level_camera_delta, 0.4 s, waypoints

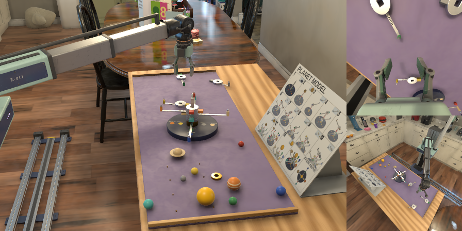R 35 723 1789, 0 100 0, 95 0 -31, 62. Camera 819, -1 47 88, 100 2 0

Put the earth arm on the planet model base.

R491533639500509500500
